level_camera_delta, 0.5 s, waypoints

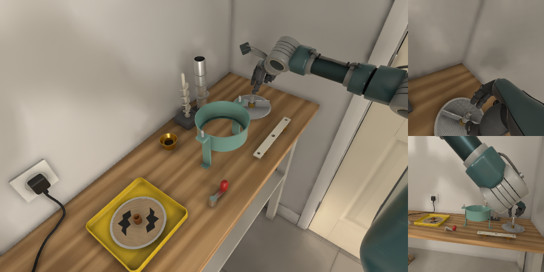R 153 543 770, -25 96 6, 19 -1 98, 31, tips 15 24 124, 24 70 125, 7 70 125, -10 40 66, -21 39 59. Base. Camera 640, -3 71 70, 100 4 0

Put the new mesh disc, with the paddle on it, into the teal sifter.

R498567505500500500490t501506499i499496500m500495499r501500499l500500500 B500500500
